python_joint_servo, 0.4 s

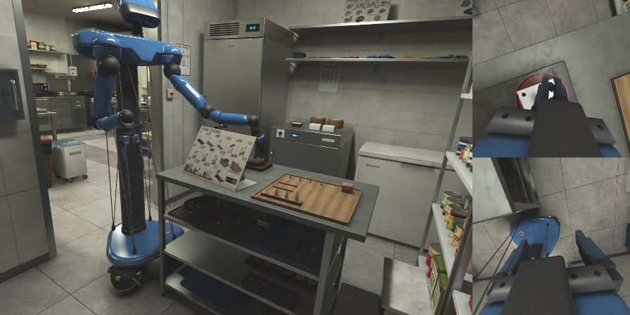R joints 0 -31 140 0 -100 -4, 269 -215 963, 15 0 -99, 8 -100 1, 94. L joints 18 42 49 -19 -75 52, 674 481 961, 16 38 -91, 93 -38 0, 14. Torso joints 780. Base. Camera 1600 -988 1383, -59 76 -26, 78 62 5
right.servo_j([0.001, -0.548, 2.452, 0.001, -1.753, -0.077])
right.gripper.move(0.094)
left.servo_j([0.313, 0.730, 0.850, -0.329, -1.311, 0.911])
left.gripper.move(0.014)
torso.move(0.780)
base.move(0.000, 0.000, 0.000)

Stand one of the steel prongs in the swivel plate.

left.servo_j([0.307, 0.727, 0.825, -0.334, -1.286, 0.926])
left.gripper.move(0.000)
